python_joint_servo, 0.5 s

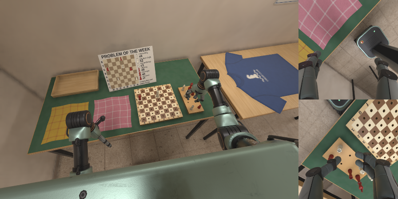R joints 18 21 79 23 -96 -54, 518 -373 139, 5 5 -100, 63 77 7, 34, tips 0 -26 146, 12 25 146, -12 25 147. L joints -11 -2 122 -2 -111 43, 344 230 159, 0 0 -100, -72 -70 0, 126, tips 0 75 145, 12 -74 147, -12 -74 147. Torso joints 861. Base. Head -9 57. Camera 119 -13 829, 54 -8 -84, -15 -99 0
right.servo_j([0.318, 0.366, 1.385, 0.406, -1.669, -0.946])
right.gripper.move(0.034)
right.move_thumb(0.000, -0.026, 0.146)
right.move_index(0.012, 0.025, 0.146)
right.move_middle(-0.012, 0.025, 0.147)
left.servo_j([-0.193, -0.033, 2.122, -0.036, -1.929, 0.753])
left.gripper.move(0.126)
left.move_thumb(0.000, 0.075, 0.145)
left.move_index(0.012, -0.074, 0.147)
left.move_middle(-0.012, -0.074, 0.147)
torso.move(0.861)
base.move(0.000, 0.000, 0.000)
head.move(-0.149, 0.999)

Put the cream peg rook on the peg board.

right.servo_j([0.319, 0.365, 1.384, 0.406, -1.669, -0.946])
right.move_index(0.012, 0.024, 0.146)
right.move_middle(-0.012, 0.026, 0.147)
left.servo_j([-0.193, -0.035, 2.122, -0.038, -1.930, 0.752])
base.move(-0.008, 0.001, -0.049)
